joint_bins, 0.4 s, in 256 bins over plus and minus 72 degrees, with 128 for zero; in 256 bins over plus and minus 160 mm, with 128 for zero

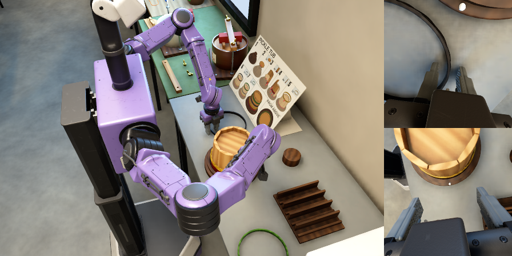R joints 146 65 30 123 -38 -71 -35, 413 -223 187, -2 36 -93, 100 5 0, 93. L joints 106 31 48 119 -77 -64 25, 379 108 15, 0 0 -100, -98 -22 0, 32. Torso joints 805. Base. Camera 101 -835 1084, 13 67 -73, 97 -24 -5

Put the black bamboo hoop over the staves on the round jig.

128 128 128 128 128 128 128 252 128 128 128 128 128 128 128 0 128 128 128 128
